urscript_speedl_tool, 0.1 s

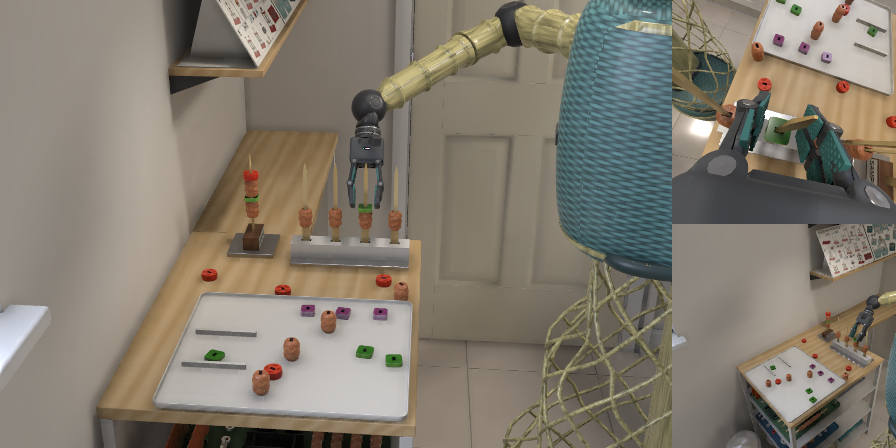R 65 885 1995, -6 79 -61, -100 0 9, 46. Base. Camera 1049, 0 43 90, 100 0 0

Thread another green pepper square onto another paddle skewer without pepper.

speedl(in_tool([0.000, 0.000, 0.000, 0.00, 0.00, 0.00]), a=5)
rq_move(150)
set_base([0.000, 0.000, 0.00])
